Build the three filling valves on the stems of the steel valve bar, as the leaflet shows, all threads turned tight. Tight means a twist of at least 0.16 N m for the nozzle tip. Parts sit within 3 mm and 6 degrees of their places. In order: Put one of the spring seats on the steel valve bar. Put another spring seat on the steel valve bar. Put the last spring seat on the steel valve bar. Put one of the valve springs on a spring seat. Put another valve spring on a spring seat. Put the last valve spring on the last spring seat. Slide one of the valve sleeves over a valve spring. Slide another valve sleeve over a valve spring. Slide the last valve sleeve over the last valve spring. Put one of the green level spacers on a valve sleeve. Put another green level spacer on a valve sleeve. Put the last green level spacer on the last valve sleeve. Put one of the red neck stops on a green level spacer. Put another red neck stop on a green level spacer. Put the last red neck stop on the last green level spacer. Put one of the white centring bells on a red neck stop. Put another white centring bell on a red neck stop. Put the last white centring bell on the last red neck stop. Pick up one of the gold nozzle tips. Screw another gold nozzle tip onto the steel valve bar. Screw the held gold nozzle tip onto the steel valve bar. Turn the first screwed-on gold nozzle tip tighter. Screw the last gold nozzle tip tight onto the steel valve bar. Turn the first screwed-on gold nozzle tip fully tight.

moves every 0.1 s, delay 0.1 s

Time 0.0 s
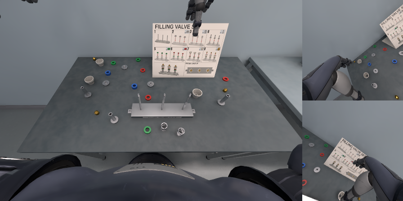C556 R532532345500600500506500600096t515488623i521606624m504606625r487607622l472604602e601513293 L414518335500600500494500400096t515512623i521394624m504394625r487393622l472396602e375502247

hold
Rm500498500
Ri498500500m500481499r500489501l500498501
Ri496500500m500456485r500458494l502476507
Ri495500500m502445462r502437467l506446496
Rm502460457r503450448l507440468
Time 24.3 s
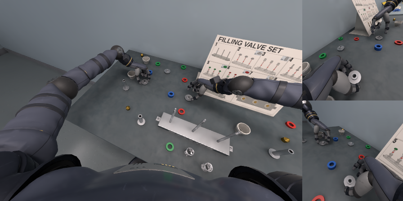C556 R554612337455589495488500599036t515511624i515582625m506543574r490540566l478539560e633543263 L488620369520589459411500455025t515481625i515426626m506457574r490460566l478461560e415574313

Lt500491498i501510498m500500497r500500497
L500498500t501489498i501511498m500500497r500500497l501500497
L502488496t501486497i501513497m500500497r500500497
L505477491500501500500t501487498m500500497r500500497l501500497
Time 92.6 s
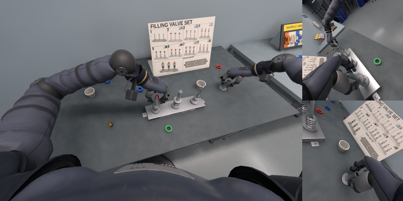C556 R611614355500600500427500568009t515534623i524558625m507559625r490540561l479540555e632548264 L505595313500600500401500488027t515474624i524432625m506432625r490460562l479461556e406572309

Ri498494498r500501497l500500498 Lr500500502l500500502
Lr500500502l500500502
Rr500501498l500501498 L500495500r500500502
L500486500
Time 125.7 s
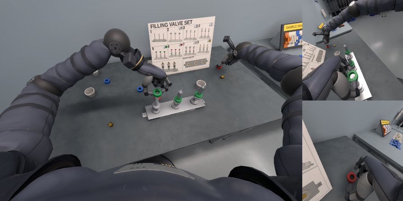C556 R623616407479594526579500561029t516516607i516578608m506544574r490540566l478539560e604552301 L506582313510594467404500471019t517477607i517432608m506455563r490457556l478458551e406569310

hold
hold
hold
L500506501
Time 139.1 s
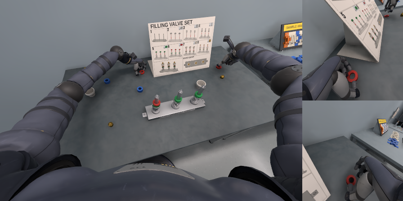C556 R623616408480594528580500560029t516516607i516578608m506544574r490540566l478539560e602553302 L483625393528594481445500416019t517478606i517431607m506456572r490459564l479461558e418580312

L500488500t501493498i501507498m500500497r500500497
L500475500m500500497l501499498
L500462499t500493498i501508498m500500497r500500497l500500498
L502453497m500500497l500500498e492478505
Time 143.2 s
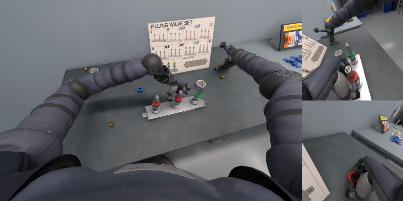C556 R624625408480594528580500560019t516522606i517569607m506544571r490540562l479539556e599559303 L532601320516594470411500455026t516482607i517426608m506455563r490459556l478459551e426578315

Rt501506498m500500497r500500497l500500498 Lm500501508r500501507l501502506
Rm500500497r500501497l500500498 Li500499500m500500506
Lm500499504r500500504l500500503
Rt499506498m500500497r500501498l500501498 Lr500500502l500500502
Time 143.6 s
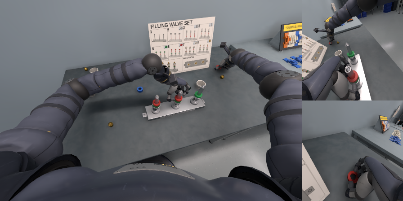C556 R624625408480594528580500560018t517523607i517569608m506544567r490540559l479540553e599559303 L532601320516594470411500455029t516484607i516423607m506457572r490460563l479461557e426578315

Lm500500501r500500502l500500502
R500494500 Lm500500501
R500489500m500501498r500501499l500501499 L500498500
R500487499 L500490500
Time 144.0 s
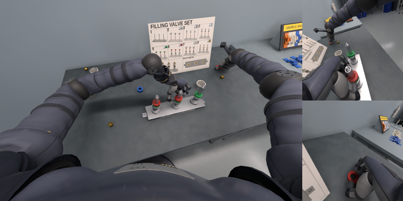C556 R624623408480594528580500560018t517523607i517569608m506544564r490541557l479541552e600557302 L532601320516594470411500455029t516484607i516423607m506456574r490460566l478461559e426578315

R500488499 L500479500
R500492500i502491497r499501499 L500468500
L500461500
L500466500
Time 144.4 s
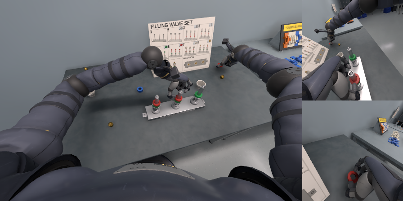C556 R624619408480594528580500560019t517523607i517569608m506545563r490542556l478541551e602555302 L532593321516594470411500455029t516484607i516423607m506456574r490460566l478461559e427574317

L499476500
L499487500
hold
hold
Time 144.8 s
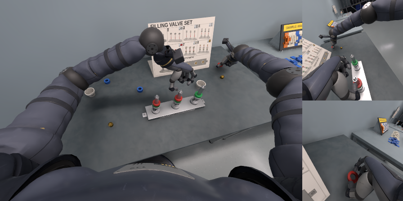C556 R623619408480594528580500560019t517523607i518568608m506545563r490542556l478542551e602555302 L532581321516594470411500455029t516484607i516423607m506456574r490460566l478461559e429568319

hold
Lt501500501i500499502m500500501
Lt502504508i500493511m499499512
Lt502513515i502483517m499490532
Lt499523515i505476513m499461546
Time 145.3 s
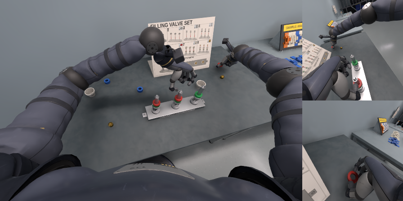C556 R623619408480594528580500560019t517523607i518568608m506545563r490542556l478542551e602555302 L532582321516594470411500455039t518489616i516413620m505456590r490460566l478461559e429568319

Lt498522508i507482505m501441536
Lm501450516
Lt499506499i503498500m501473502
hold
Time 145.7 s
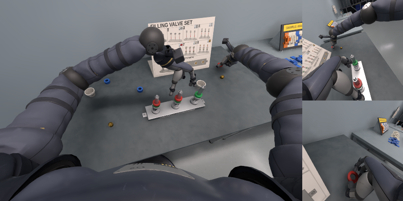C556 R623619408480594528580500560019t517523607i518568608m506545563r490542556l478542551e602555302 L532582321516594470411500455096t515511624i523395624m506396625r490460566l478461559e429568319

hold
R498491497499495500500 L499488500t500491501i500508501m500509500
R494482493499490500500 L496477500501500501500t500486501i500512500m500512500
R486477483500486500500e531476478 L483477502503500502500t500486501m500511500
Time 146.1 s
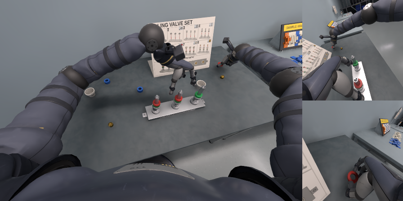C556 R622616406478594525576500565019t517523607i518568608m506545563r490542556l478542551e605552299 L531577321515594470411500455085t515503624i523404627m506402626r490460566l478461559e429565319

R478478472500483501500e537473468 L469486504504500502500t500494500i501504498m500511500e475488497
R474479466500482501500e535478464 L457499507504500501500t500495500i501501499m500505500e461497490
R471478466500481500500e530484466 L451509508503500501500i500504500m500505500
R471479467500480500500e525488467 L449515509503500502500t500495500i500503500m500500499
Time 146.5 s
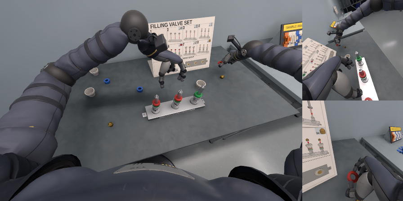C556 R613607395473594520559500581019t517523607i518568608m506545563r490542556l478542551e617544289 L517575323513596475411501455070t515495625i524409625m506411626r490460566l478461559e419562318

R473479467499480501500 L450515510503500502500t500499500i500503500m500501500
R474480467499481501500 L451514509503501502500
R473479467499481501500 L451514508503501502500m500501500
R472479467499481501500 L450515509503500502500
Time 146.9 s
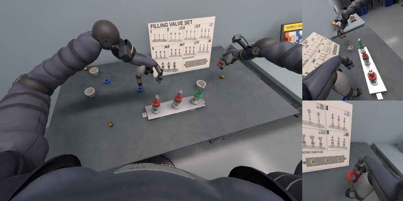C556 R600597379468594510531500595019t517523607i518568608m506545563r490542556l478542551e628540273 L493582328511598481411501455066t515493625i524413625m506412625r490460566l478461559e395567305

R472479467500480501500 L450515509503500503500
R472481467500480500500 L450515509503500503500
R472483466499481500500e507497483 L451514509503500502500
R472485466499481501500e506497484 L451514509503500502500
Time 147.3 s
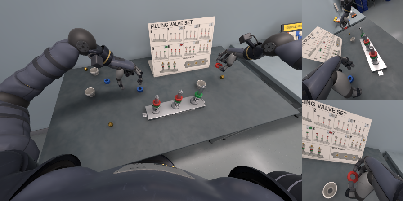C556 R589590366467594502506500600019t517523607i518568608m506545563r490542556l478542551e631540266 L473588331508599485411500455066t515493625i524413625m506413625r490460566l478461559e384567294

R471486466499480501500 L450515509503500502500
R471488466499480501500 L450515509503500502500
R471491465499481501500 L450515509504500502500
R471493465500481501500 L451515509503500502500
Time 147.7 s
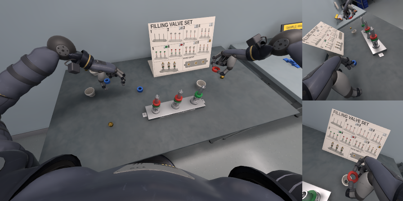C556 R577584351467594492477500597019t517523607i518568608m506545563r490542556l478542551e634539260 L452594336506599490411500455066t515493625i524413625m506413625r490460566l478461559e373566279

R471495464500481500500 L451515509503500502500
R470497464499481500500 L451515509503500502500
R471498466499482501500 L450516509504500502500
R476499473499485501500e500497499 L451516509504500502500
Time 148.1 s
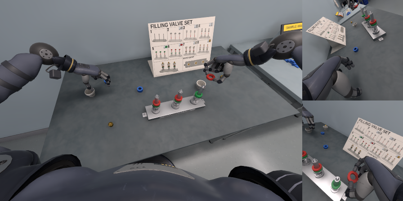C556 R564582335471594484451500587019t517523607i518568608m506545563r490542556l478542551e635541256 L430601340503600495411500455066t515493625i524413625m506413625r490460566l478461559e367562267

R483500480499489500500 L453516508503500502500e494490485
R491500489499494500500 L462514507502500502500
L473509505502500501500
L487505502
